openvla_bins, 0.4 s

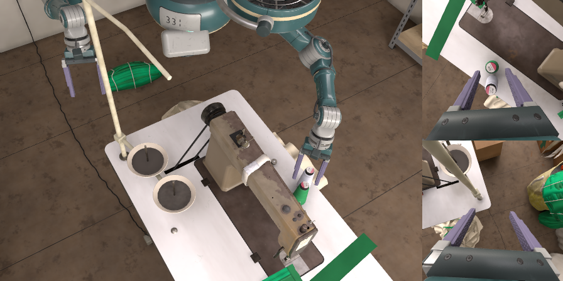R -374 -150 1292, 2 83 56, -99 10 -11, 80. L 295 116 1317, -14 79 59, -95 -27 14, 58. Camera 1268, 4 -56 -83

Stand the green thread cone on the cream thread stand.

128 128 128 128 128 128 255 125 151 145 127 128 128 64
